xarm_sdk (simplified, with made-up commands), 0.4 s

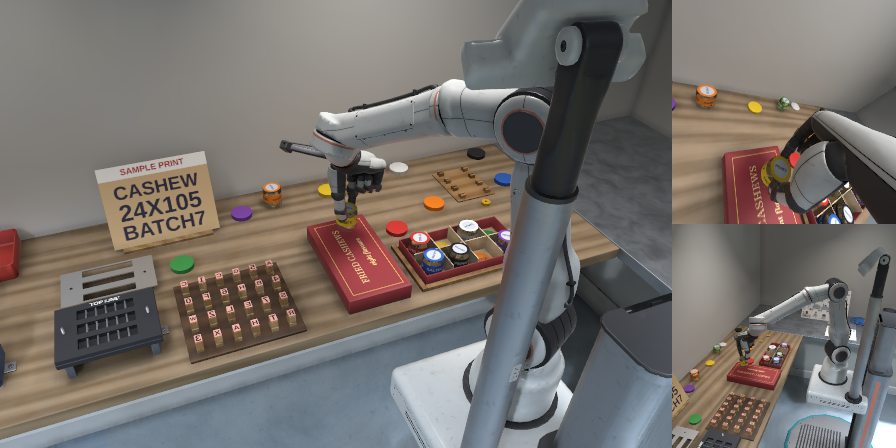R 569 124 134, 0 0 -100, 74 -67 -1, 26, tips 21 35 176, 22 101 178, 9 64 89, -14 61 79, -31 59 72. Camera -435 537 914, 74 -29 -61, -35 -93 1
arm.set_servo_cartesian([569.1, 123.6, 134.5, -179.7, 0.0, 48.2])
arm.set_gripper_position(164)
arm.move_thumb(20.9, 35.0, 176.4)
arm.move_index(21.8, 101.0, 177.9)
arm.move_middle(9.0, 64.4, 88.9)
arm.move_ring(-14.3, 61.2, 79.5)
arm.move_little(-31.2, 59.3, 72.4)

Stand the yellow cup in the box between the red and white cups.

arm.set_servo_cartesian([534.4, 30.3, 140.4, -179.9, 0.2, 53.5])
arm.set_gripper_position(67)
arm.move_thumb(21.5, 44.6, 174.6)
arm.move_index(22.6, 91.4, 176.7)
arm.move_middle(9.1, 64.4, 88.8)
arm.move_ring(-14.5, 61.7, 79.1)
arm.move_little(-30.6, 59.3, 72.4)
